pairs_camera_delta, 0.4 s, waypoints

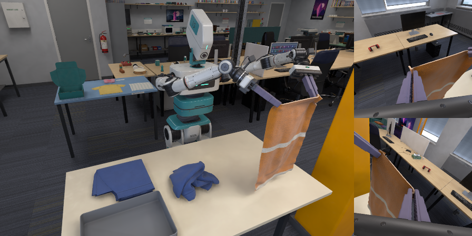R 410 -60 850, 75 63 -19, -41 21 -89, 7. L 618 -96 931, 1 88 -48, -99 -4 -10, 4. Base. Camera 1635, 1 -89 -46

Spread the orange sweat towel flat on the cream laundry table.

R: position x=-9 y=+57 z=+44 rotation rx=-3.3 ry=-5.7 rz=-0.8 grip=+1 | L: position x=-4 y=+54 z=+47 rotation rx=-0.4 ry=-0.2 rz=-0.6 grip=-4 | base forward=+0 left=+0 turn_left=+0.0
